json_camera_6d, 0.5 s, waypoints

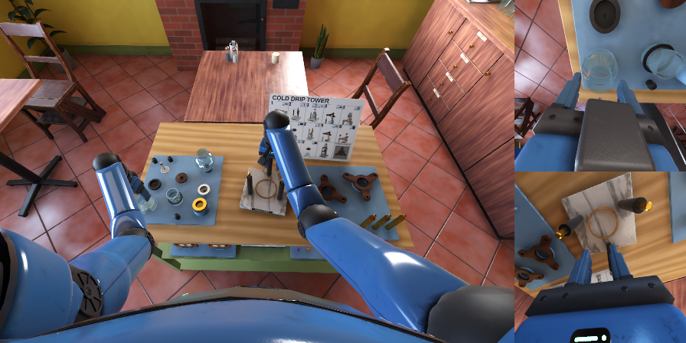R 58 -26 865, 0 54 84, -95 -25 16, 35. L -481 97 903, -1 55 84, 98 17 -11, 68. Base. Head 3 57. Camera 917, 0 -54 -84
{"right": {"position": [0.058, -0.026, 0.865], "rotation": [-0.299, 0.801, -0.519, -0.954, -0.250, 0.163], "gripper": 0.035}, "left": {"position": [-0.481, 0.097, 0.903], "rotation": [0.202, -0.820, 0.536, 0.979, 0.172, -0.106], "gripper": 0.068}, "base": [0.000, 0.000, 0.000], "head": [0.051, 0.996]}

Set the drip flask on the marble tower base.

{"right": {"position": [0.058, -0.026, 0.865], "rotation": [-0.299, 0.801, -0.520, -0.954, -0.250, 0.163], "gripper": 0.035}, "left": {"position": [-0.481, 0.107, 0.916], "rotation": [0.202, -0.824, 0.529, 0.979, 0.173, -0.105], "gripper": 0.045}, "base": [0.000, 0.000, 0.000], "head": [0.049, 0.996]}
